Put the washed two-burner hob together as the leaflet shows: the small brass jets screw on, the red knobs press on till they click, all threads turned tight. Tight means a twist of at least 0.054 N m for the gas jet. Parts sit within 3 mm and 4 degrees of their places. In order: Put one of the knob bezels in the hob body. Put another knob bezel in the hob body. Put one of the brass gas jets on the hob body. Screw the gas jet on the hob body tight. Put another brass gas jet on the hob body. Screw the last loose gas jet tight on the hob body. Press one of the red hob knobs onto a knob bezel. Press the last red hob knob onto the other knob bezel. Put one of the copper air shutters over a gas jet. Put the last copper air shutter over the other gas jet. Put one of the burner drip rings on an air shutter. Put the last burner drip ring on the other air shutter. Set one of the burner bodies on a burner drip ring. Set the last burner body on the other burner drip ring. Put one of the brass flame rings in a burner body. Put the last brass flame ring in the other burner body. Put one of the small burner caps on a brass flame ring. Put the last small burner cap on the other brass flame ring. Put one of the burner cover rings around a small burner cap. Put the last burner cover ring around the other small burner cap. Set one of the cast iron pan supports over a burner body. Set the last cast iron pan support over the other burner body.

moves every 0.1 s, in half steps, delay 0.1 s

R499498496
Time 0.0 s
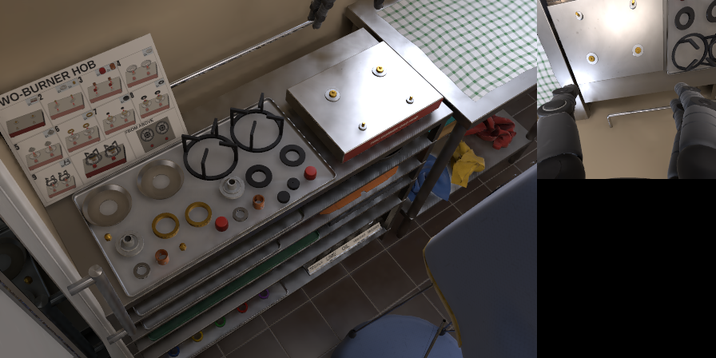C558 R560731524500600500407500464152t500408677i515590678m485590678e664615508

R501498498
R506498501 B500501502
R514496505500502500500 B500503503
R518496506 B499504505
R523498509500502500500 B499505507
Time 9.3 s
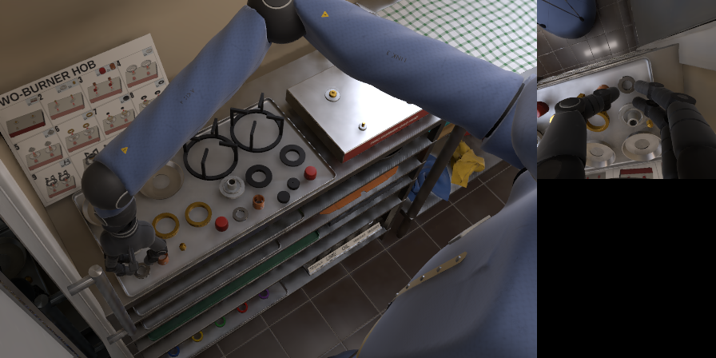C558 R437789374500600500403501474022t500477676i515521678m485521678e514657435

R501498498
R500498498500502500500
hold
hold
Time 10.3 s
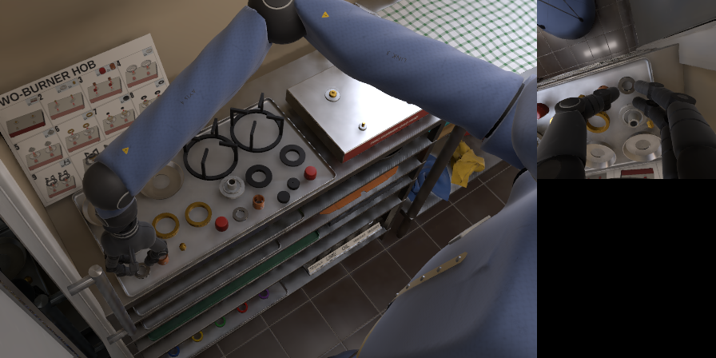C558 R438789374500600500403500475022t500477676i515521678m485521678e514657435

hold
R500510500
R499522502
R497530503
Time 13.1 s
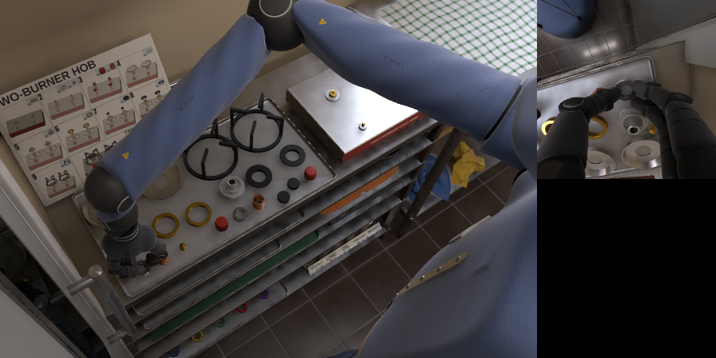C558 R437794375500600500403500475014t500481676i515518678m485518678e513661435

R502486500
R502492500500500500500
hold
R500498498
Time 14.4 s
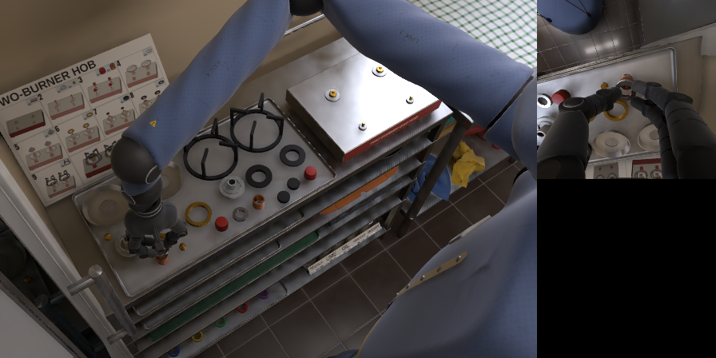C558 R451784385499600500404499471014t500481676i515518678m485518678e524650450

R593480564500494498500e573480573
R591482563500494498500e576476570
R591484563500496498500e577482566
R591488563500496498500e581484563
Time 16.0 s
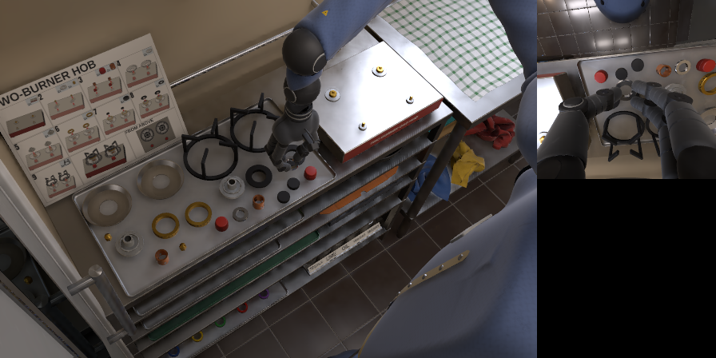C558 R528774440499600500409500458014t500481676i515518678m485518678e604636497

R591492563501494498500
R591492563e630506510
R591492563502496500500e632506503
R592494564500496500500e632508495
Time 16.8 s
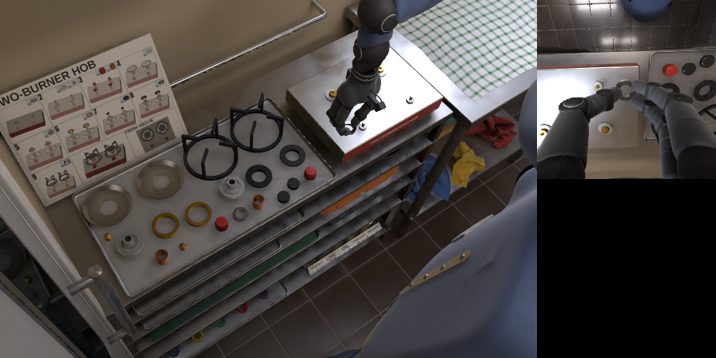C558 R566772468500600500413499451014t500481676i515518678m485518678e658638498

R591496563501494498500e624526470
R589496563e617532466
R589498563501496498500e618548461
R589498563502496500500e617560456
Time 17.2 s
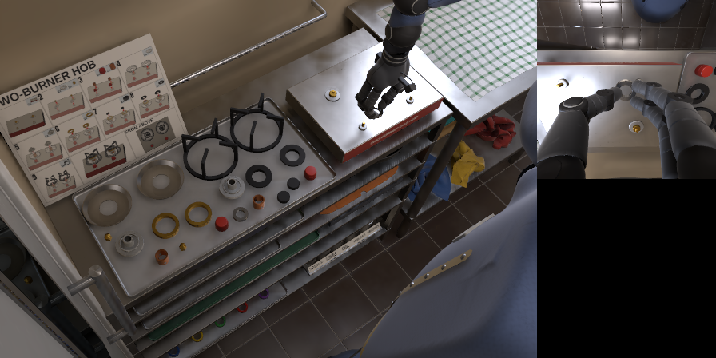C558 R586772482499600499414499448014t500481676i515518678m485518678e685644492

R589500563501494498500e602562455
R587500562e588554454
R571504549501496498500
R554504538504496499500
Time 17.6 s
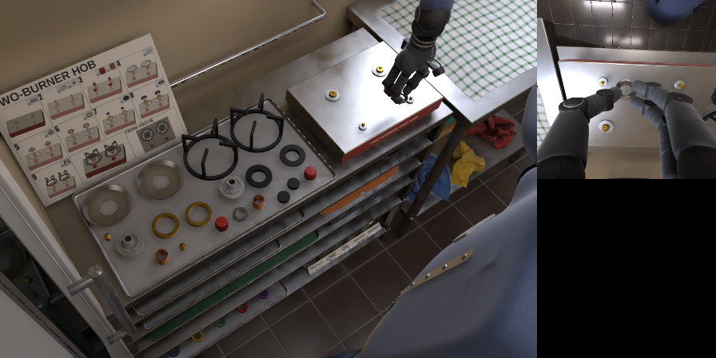C558 R605773496499600499416499445014t500481676i515518678m485518678e707656482

R530510522503496497500
R510514506501498498500
R498508499
hold
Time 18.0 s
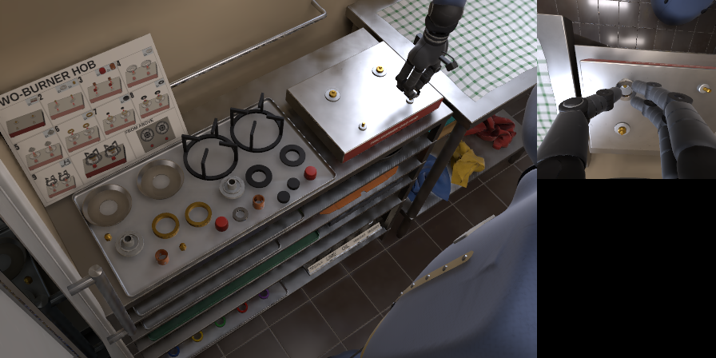C558 R613775501500600499418500443014t500481676i515518678m485518678e713660479

hold
hold
hold
hold
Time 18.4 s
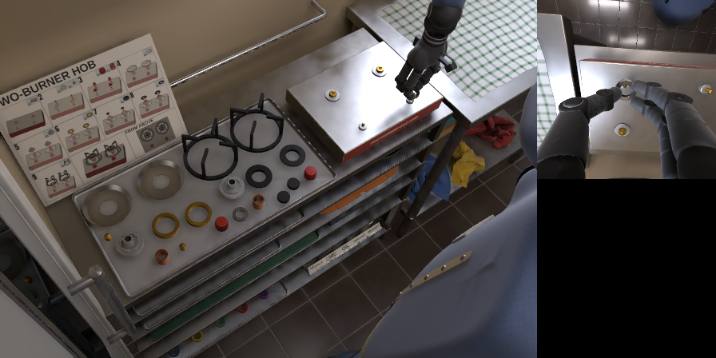C558 R613776501500600500418500443014t500481676i515518678m485518678e713660479

R497496497
hold
hold
hold
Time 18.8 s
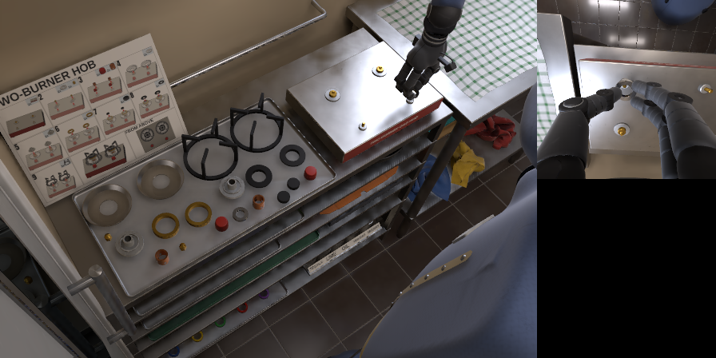C558 R612776501500600500418500443014t500481676i515518678m485518678e712660479

R503506495
R507514496
R505518497
R501518498
R499518496
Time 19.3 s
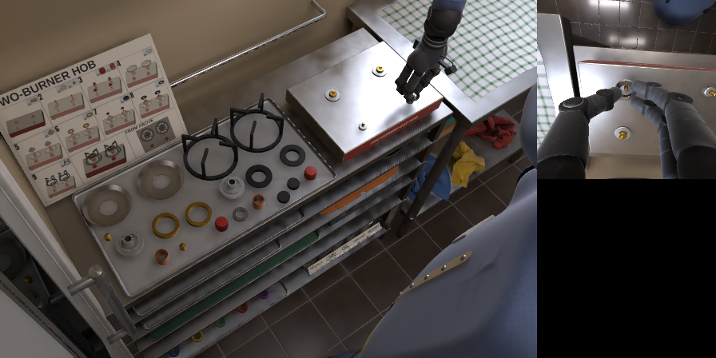C558 R613779501500600500418500443014t500481676i515518678m485518678e713660479

R501516496
R499512496
R500508498
R501504498
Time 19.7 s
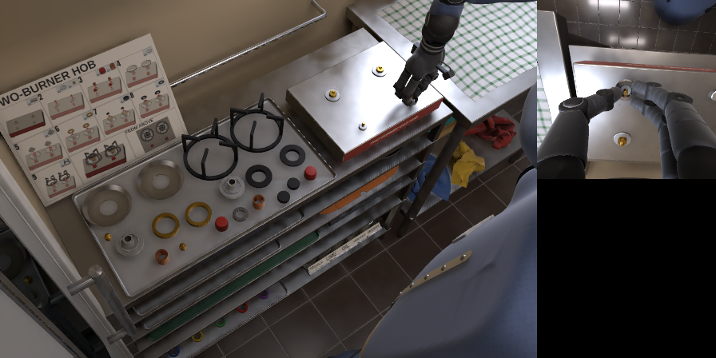C558 R613783501500600500418500443014t500481676i515518678m485518678e712661479

R501502496
R501500496
hold
R500498498
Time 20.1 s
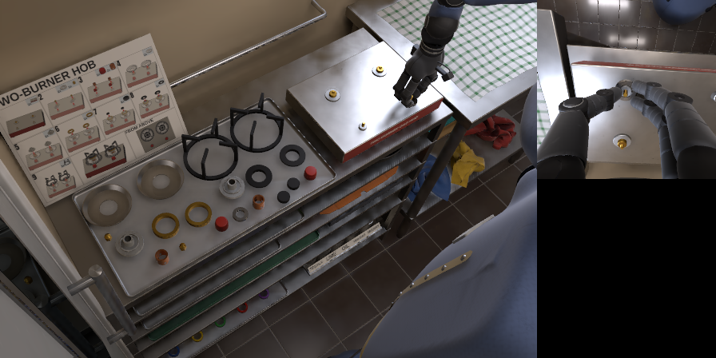C558 R613784501500600500418500443014t500481676i515518678m485518678e712661480

hold
Rt500523489
Rt500517492i500486494m500486494
Rt500505497i500496497m500496497
Rt500497500i500503500m500503500
Rt500496500i500504500m500504500
Rt500496501i500504501m500504501
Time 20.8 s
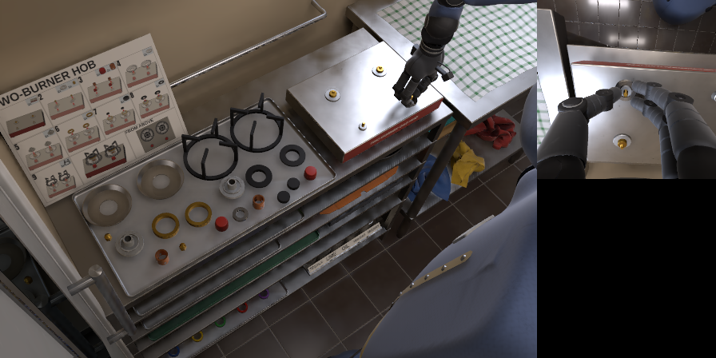C558 R613784501500600500418500443015t500480676i515518678m485518678e711661480

Rt500496501
Rt500497501i500501500m500501500
R501494496t500497501
hold
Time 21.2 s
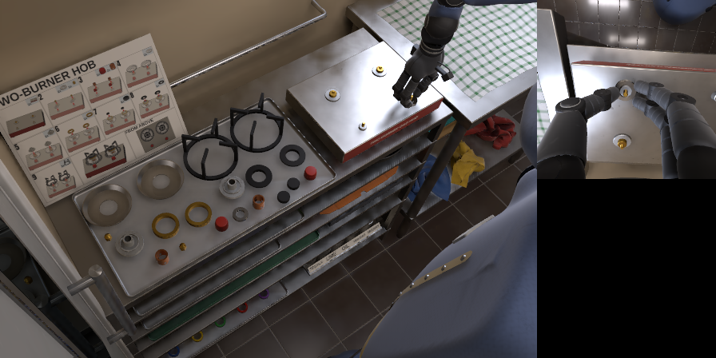C558 R613784501500600500418500443022t500477676i515522678m485522678e711661480

R499494496t500499500
Rt500501500
hold
R500496498t500502500
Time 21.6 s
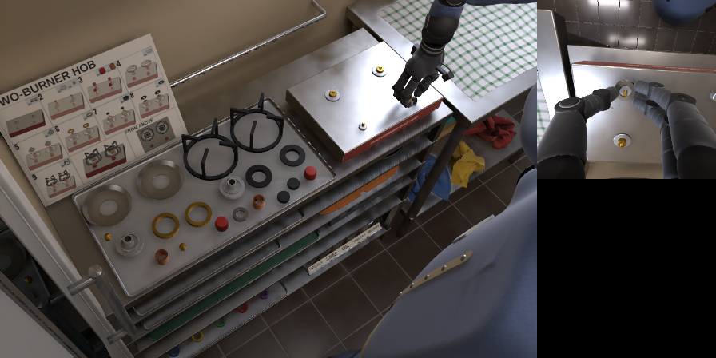C558 R613783501500600500418500443024t500475677i515522678m485522678e712661479

hold
R501494498
R501482498
R499466496
R499458496
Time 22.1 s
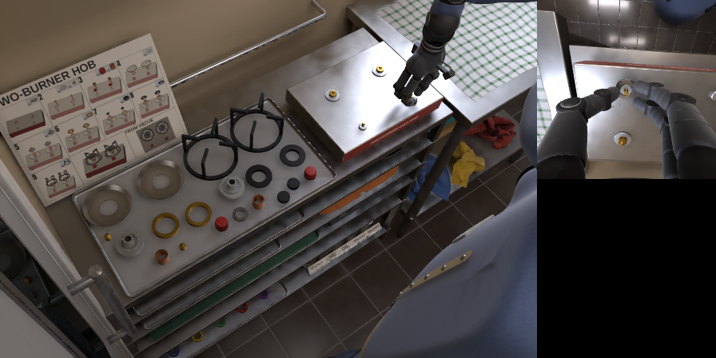C558 R613782501500600500418500443022t500477677i515522678m485522678e712661479

R500460498
R500476498
R499490496
hold
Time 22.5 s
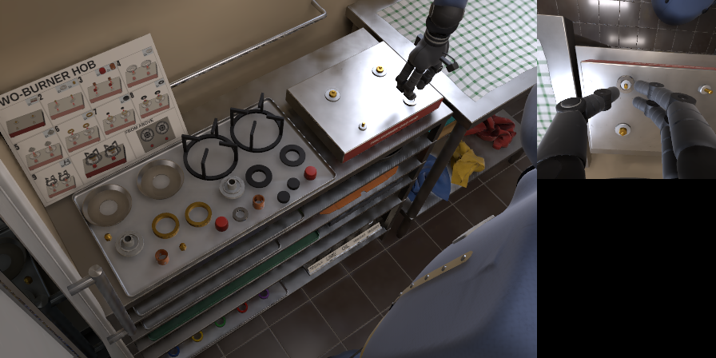C558 R613775501500600500418500443022t500477677i515522678m485522678e714661478

hold
Rt500499500
Rt500490503i500510503m500510503
Rt500471506i500532506m500532506
Rt500444503i500548504m500548504
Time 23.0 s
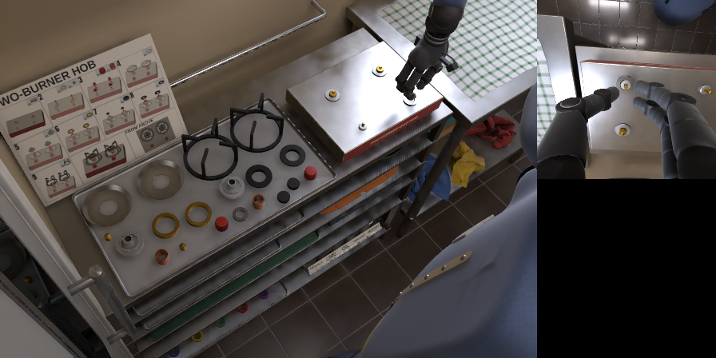C558 R613775501500600500418500443026t500475678i515523679m485523679e714661478

Rt500442497i500557497m500557497
Rt500461494i500541494m500541494
Rt500481494i500524494m500524494
Rt500492497i500509497m500509497
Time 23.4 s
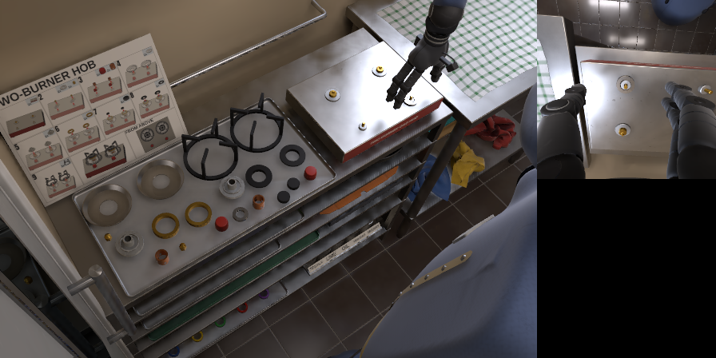C558 R613775501500600500418500443144t500415679i515582681m485582681e714661478

hold
hold
R494494493t500505500i500496500m500496500
R487490489500504500500t500513500i500488500m500488500
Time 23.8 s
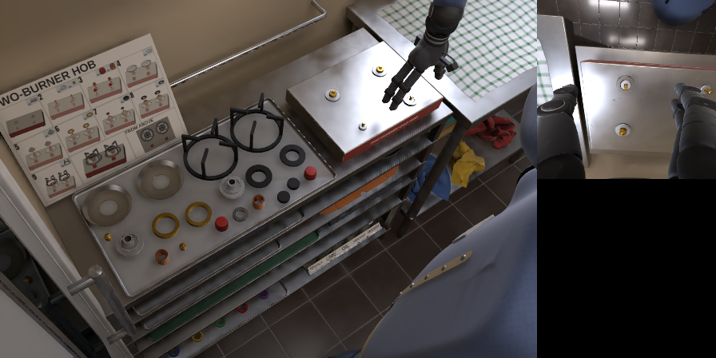C558 R613775501500600500418500443152t500407676i515590678m485590678e714661478

R475488479500508500500t500513500i500488500m500488500
R462490470500510500500t500511500i500489500m500489500
R449490461500512500500t500508500i500489500m500489500
R441492452500512500500t500506500i500489500m500489500
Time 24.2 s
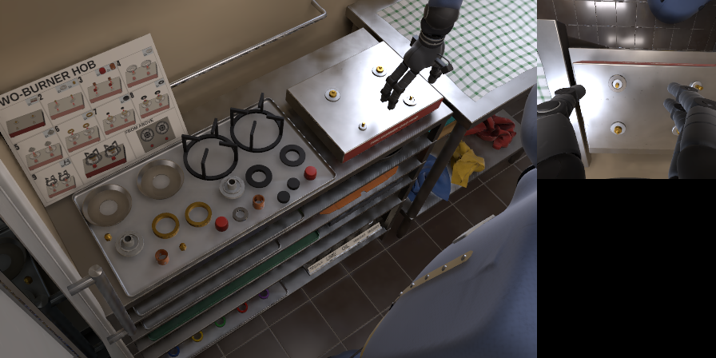C558 R608774497500600500415500447134t500421677i515577678m485577678e710659481

R436492449500512500500t500505500i500489500m500489500
R436494449500512502500t500506500i500489500m500489500
R437496451500514502500t500507500i500489500m500489500
R439496451498512500500t500508500i500489500m500489500
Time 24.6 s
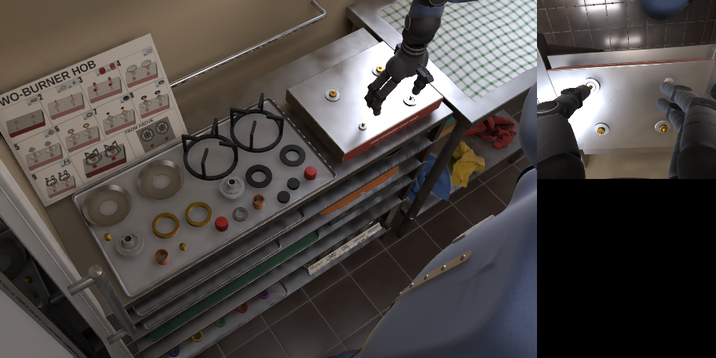C558 R595773488500600501410501455113t500429677i515564678m485564678e697655488

R436496449498512500500t500509500i500489500m500489500
R437498451499512502500t500509500i500488499m500488499
R436500449500512502500t500509500i500488494m500488494e430490525
R437498451500512500500t500509500i500488488m500488488e424486524
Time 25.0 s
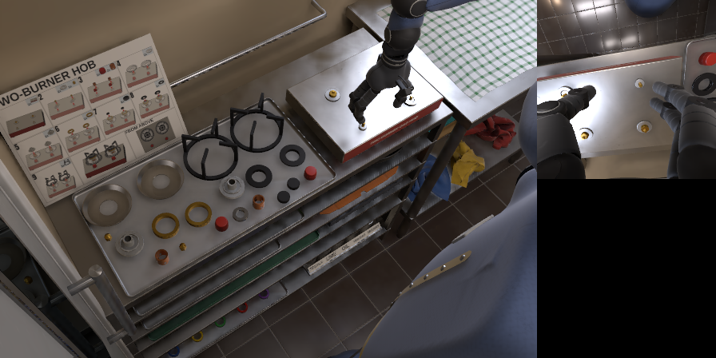C558 R582773478500600500407500464089t500439677i515551678m485551678e682653494

R436498449498512500500t500509499i500487483m500487483e421488521
R439500451498512500500t500509498i500490487m500490487e426494518
R439498451500512502500t500511491i500497493m500497493e428496515
R436502449500514502500t500512486i500498498m500498498e423498514
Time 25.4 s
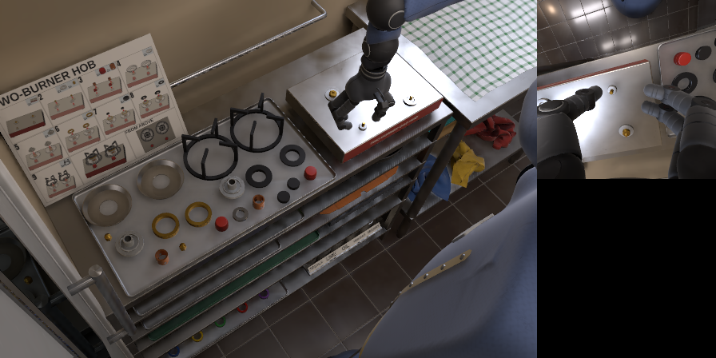C558 R569773469501600500404501473062t500449676i515534662m485534662e663649499

R436502449499514502500t500512485e422500510
R437500451498512500500t500510494i500498500m500498500
R437502451500512500500t500506503i500494498m500494498
R437504451500512500500t500497504i500499500m500499500
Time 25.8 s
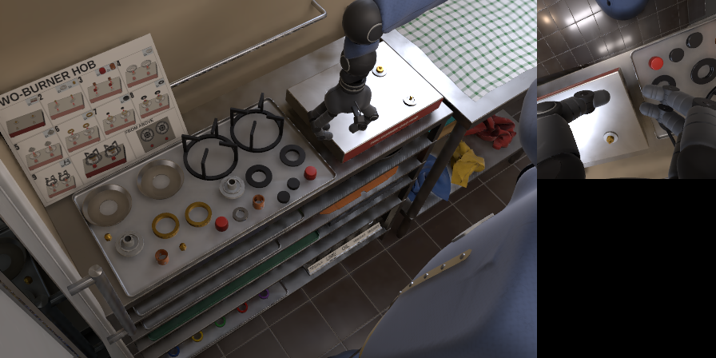C558 R555774459500600500402500482045t500465661i515532660m485532660e645648502

R439502451500512502500t500500496i500501500m500501500e419504499
R439502451500512502500i500502501m500502501e426502499
R439504451499512502500t500504495i500497499m500497499e422506494
R439506451498512500500t500501498i500501500m500501500
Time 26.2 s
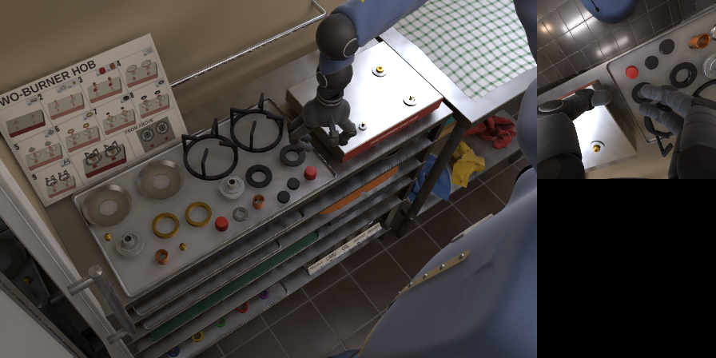C558 R544775451500600501401500490043t500465662i515531660m485531660e625649502

R437508451500512500500
R437506451500512500500i500502501
R436506449500512502500e423510486
R439508451500514502500e426512483
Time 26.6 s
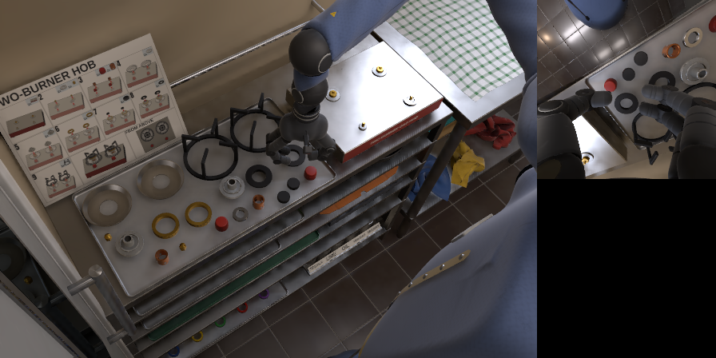C558 R529777440501600500400501500042t500467659i515531660m485531660e607650500

R439510451500514502500e430514484
R439512453500512500500e430516482
R437512453500512500500e427518476
R439518451500512500500e431522477
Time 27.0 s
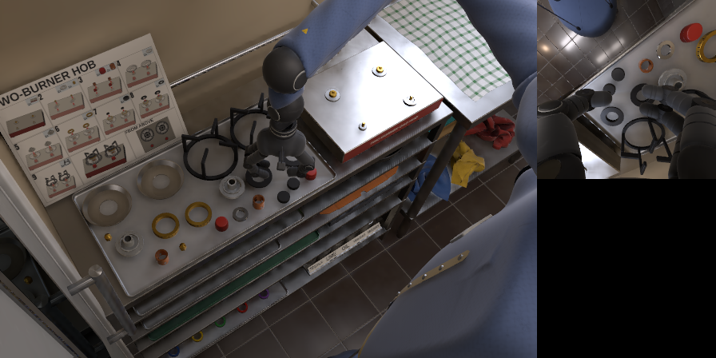C558 R516780430500600500400500510042t500467658i515531660m485532660e589652495

R441518452500512502500e437526476
R440520455500512502500e439526476
R446530455500512502500e440532473
R449532461500512502500
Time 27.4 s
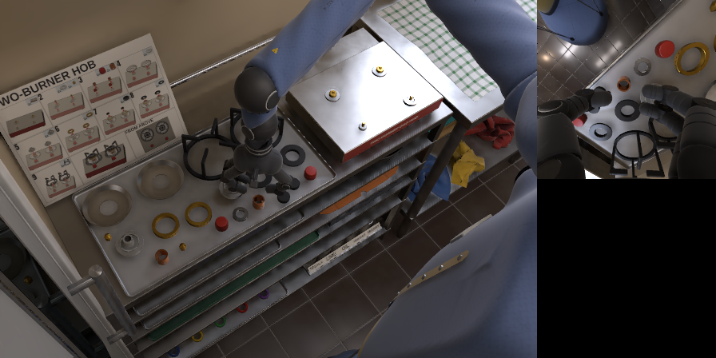C558 R503785421501600500402501519042t500467658i515531660m485532660e573657489

R464536471500512502500
R479536482500512502500
R492526492500510502500
R499518494
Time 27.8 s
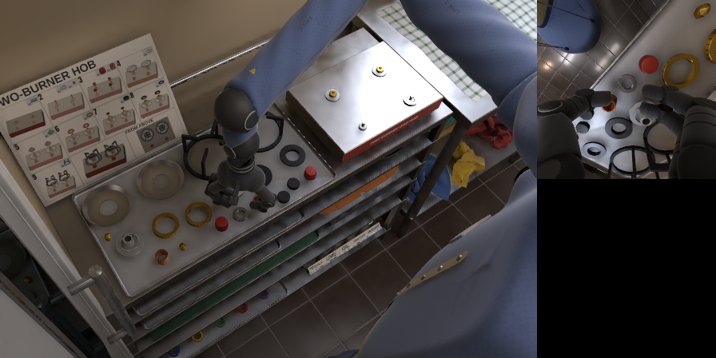C558 R495792415500600500404500527042t500467658i515531660m485532660e564664485

R501506498500502500500
hold
hold
R499498496
hold
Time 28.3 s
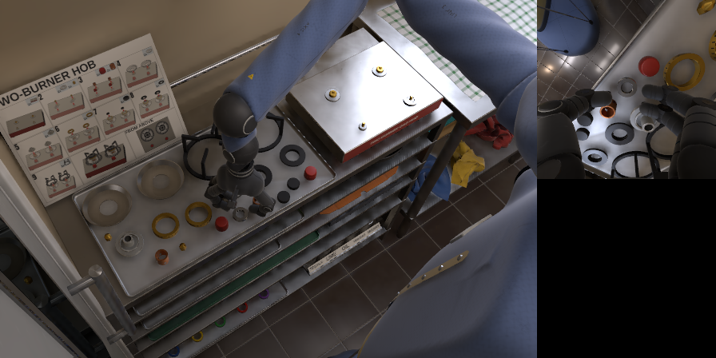C558 R495795415500600500405500530042t500467658i515531660m485532660e564666484

hold
hold
R501498498
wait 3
R499510496
R499524496
R499530496e500522500
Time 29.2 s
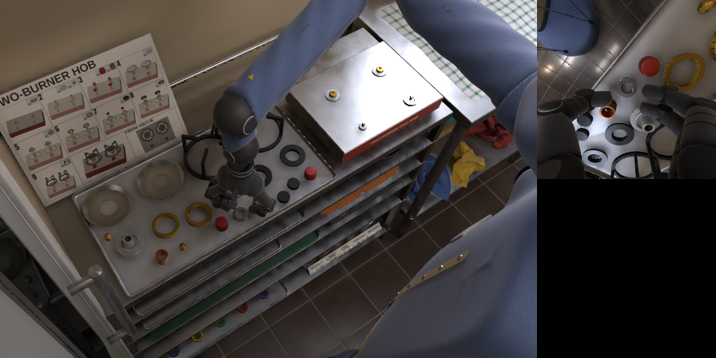C558 R495796415500600500405500530042t500467658i515531660m485532660e564667484

R500528498e500516500
R500522498
R501516498
R499510496
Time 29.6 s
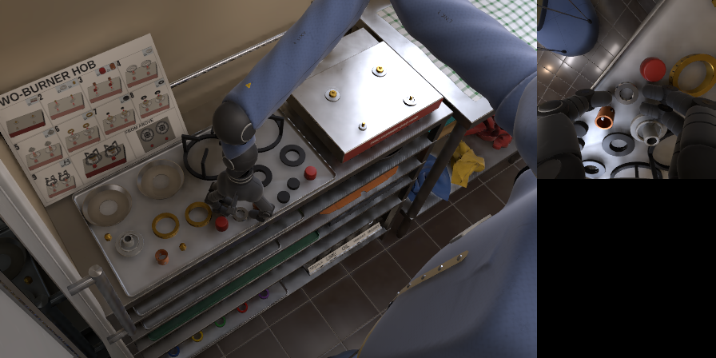C558 R495802415500600500405500530042t500467658i515531660m485532660e563670484

R499506496
hold
R501502498
hold
hold
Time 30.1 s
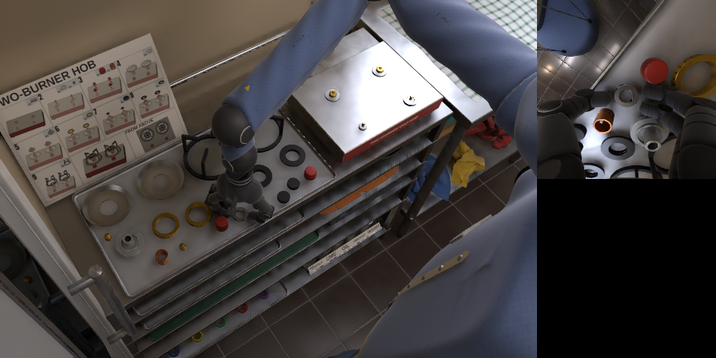C558 R495803415501600500405501530042t500467658i515531660m485532660e562672483

Rt500506501i500496500m500496501
Ri500495500
Rt500506500i500495500m500495500
Rt500504500i500495500m500495500
Rt500503500i500495500m500495500
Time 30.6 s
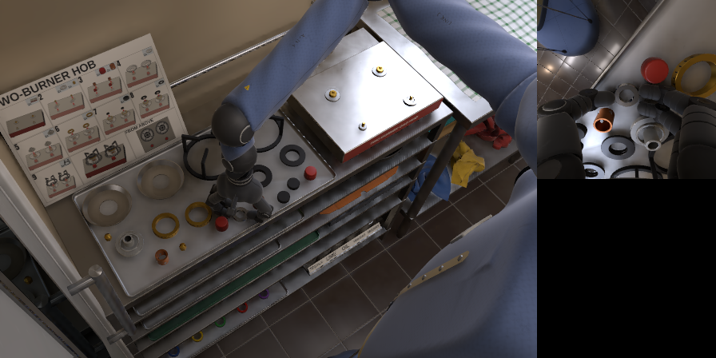C558 R495803415501600500405501530033t500472659i515527660m485527660e562671483

Ri500495500m500495500
Rt500498500i500500499m500495500
Rt500500499i500499499m500499499
Rt500502498i500497498m500498498
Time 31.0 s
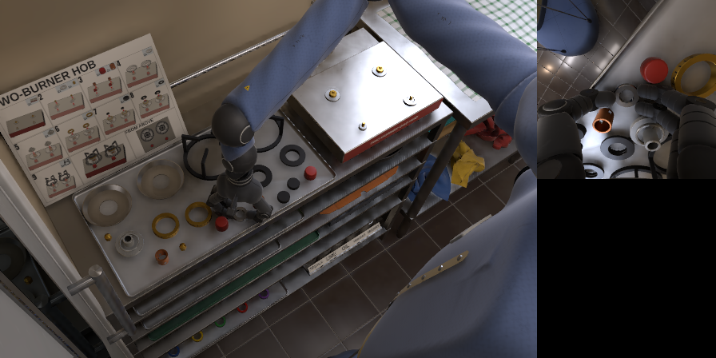C558 R494804415501600500405501530029t500472659i515524660m485524661e562672483

Rt500505498i500496499m500497498
Rt500504498
R501494496t500505498i500495498m500495498
R501488496
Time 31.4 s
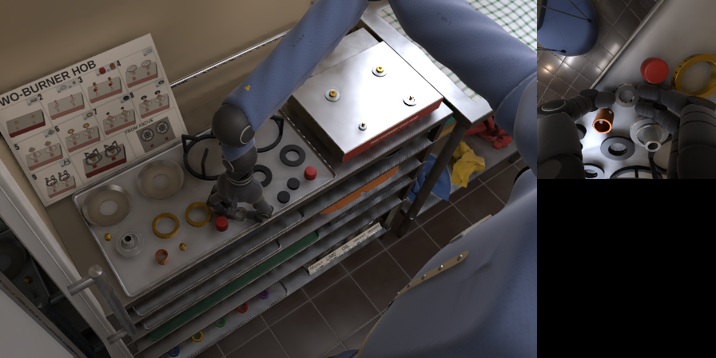C558 R495804415501600500405501530029t500472658i515524660m485524660e563672483

R501480496i500495498
R501472498
R500470498
R500474498
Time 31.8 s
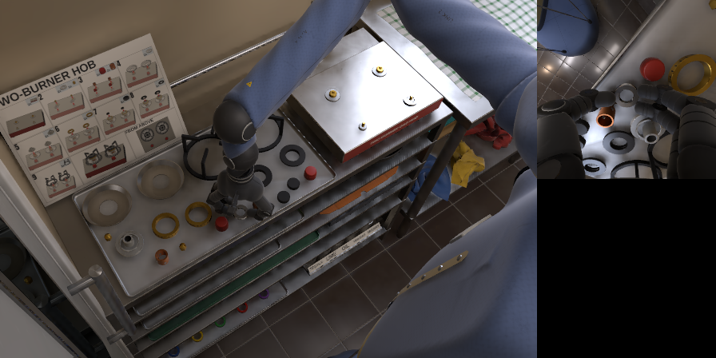C558 R495800414500600500405500530029t500472658i515524660m485524660e563670484

R499484496
R499492496
hold
hold
R502488500500498500500
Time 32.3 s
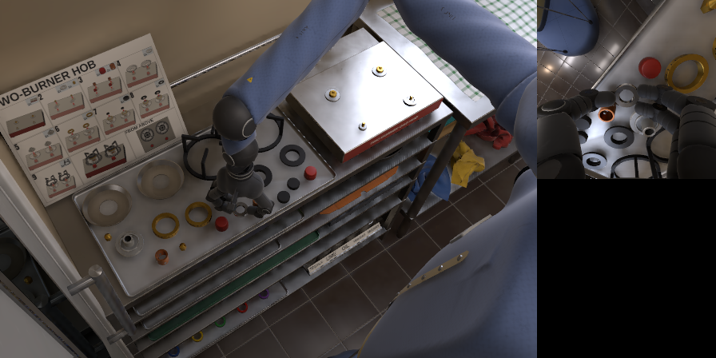C558 R495797414500600500405500530029t500472658i515524660m485524660e563668484

R507476502500494500500e512482507
R522464513500486500500e529468518
R539456526500480500500e550462527
R559454541500478500500e572458536
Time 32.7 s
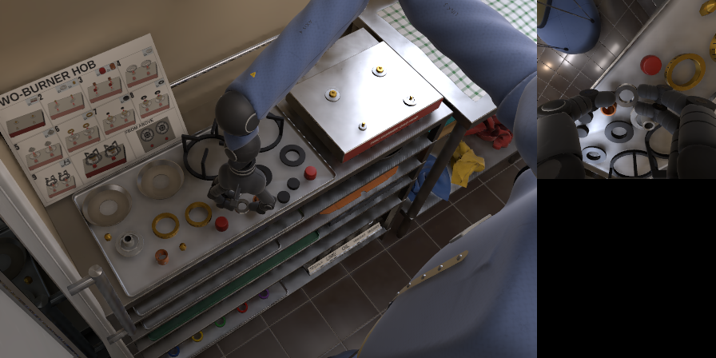C558 R497793416500600500403500525029t500472658i515524660m485524660e566664486

R575458554500476500500
R582464561500476500500
R584472560500478498500
R584474560501478498500e609472536
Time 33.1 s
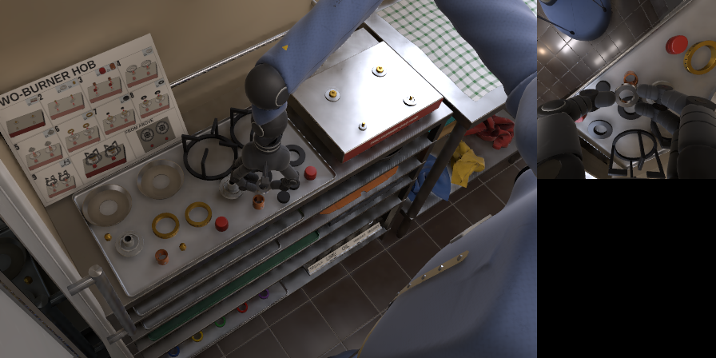C558 R511785427499600500400499508029t500472658i515524660m485524660e584656494

R584478560501476498500e610476529
R584480560501476498500e618482527
R587484562500478498500e620486521
R585482562500478500500
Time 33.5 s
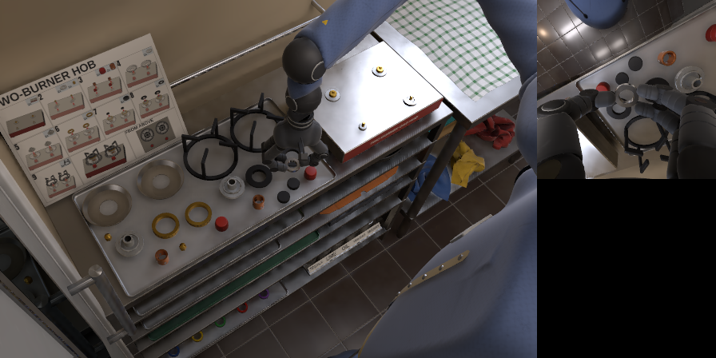C558 R529780440500600500400499491029t500472658i515524660m485524660e607651500

R587486562501476498500
R587488562501476498500
R587490563501478498500e628496500
R589492563502478500500e632498493
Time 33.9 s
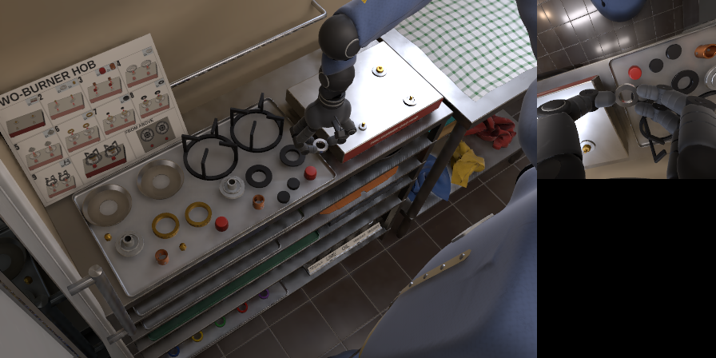C558 R547778454500600500403499474029t500472658i515524660m485524660e633650502

R587494563502478500500e629502488
R585496562501478498500e620512484
R580498559501476498500e615512481
R569504547501476498500e596512481
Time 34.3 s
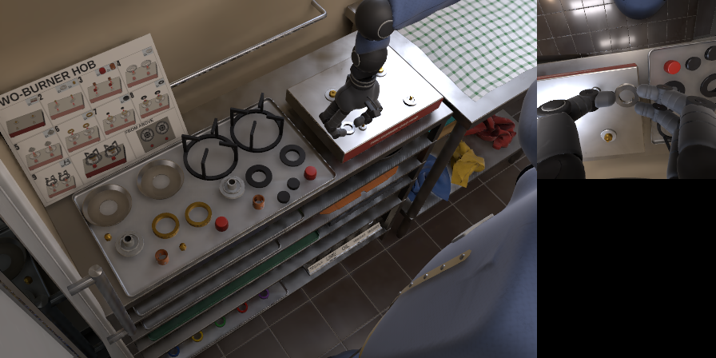C558 R564777466499600500408499461029t500472658i515524660m485524660e660650500

R552510535501478498500e570512485
R527514520501484498500e533514492
R510514506502490500500e514508497
R500508498
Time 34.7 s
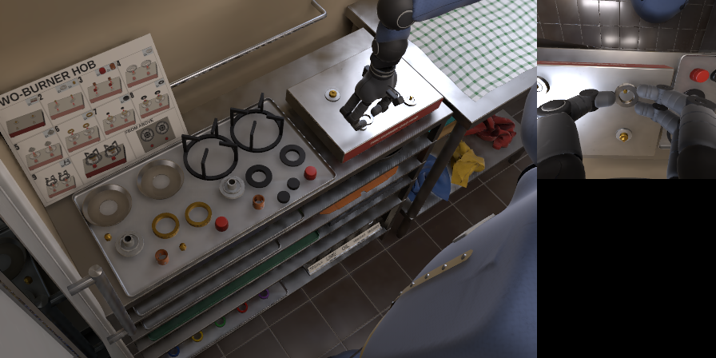C558 R577779476500600500416500445029t500472658i515524660m485524660e674652497

hold
hold
hold
R501506498
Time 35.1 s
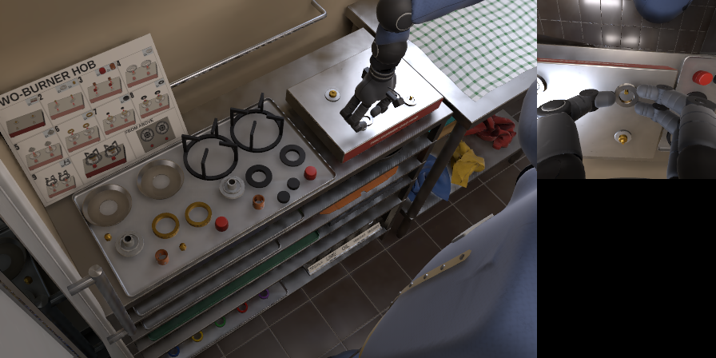C558 R577781476500600500417500444029t500472658i515524660m485524660e674652497

R500514500
R498520499
R498520499
R499518496
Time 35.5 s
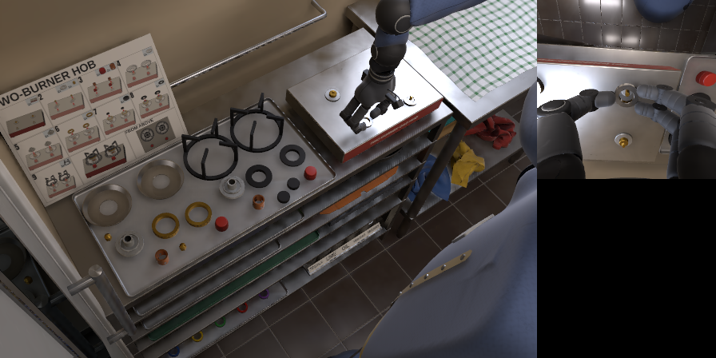C558 R577784476500600500417500444029t500472658i515524660m485524660e673654497

R501514496
R501512496
R501508498
R500506498
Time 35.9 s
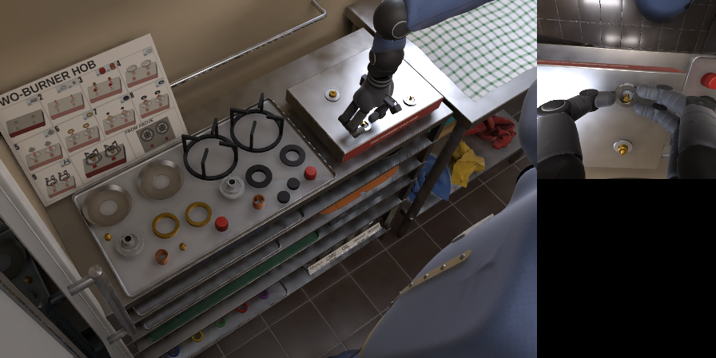C558 R577788476500600500417500444029t500472658i515524660m485524660e672656497

R500506498
hold
hold
hold
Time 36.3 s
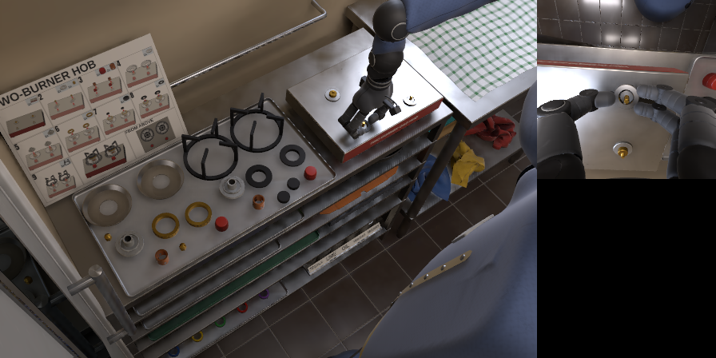C558 R577789476500600500417500444029t500472658i515524660m485523659e672656498

Rt500502500i500497499m500499500
Rt500500499i500499500m500499500
Rt500498500i500502500m500501500
Rt500497500i500503500m500503500
